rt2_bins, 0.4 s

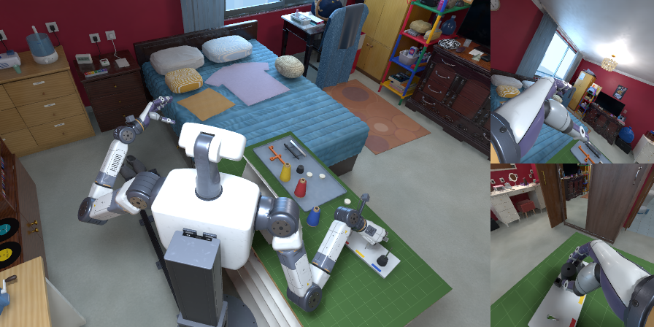R 321 -623 163, 53 -31 -79, -48 -88 2, 32, tips 15 20 124, 24 66 125, 6 68 126, -10 42 56, -22 41 51. L 524 318 464, 47 -87 -16, -83 -37 -42, 96, tips 15 12 123, 21 -106 124, 4 -106 125, -13 -107 122, -28 -104 102. Base. Camera -508 -208 1276, 69 13 -71, 21 -98 3

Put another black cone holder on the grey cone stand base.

0 128 128 92 128 128 128 209 128 128 128 128 128 128 128 128 128 128 128 128 128 128 128 128 128 128 128 128 128 0 128 128 128 128 128 128 128 128 128 128 128 128 128 128 128 128 128 128
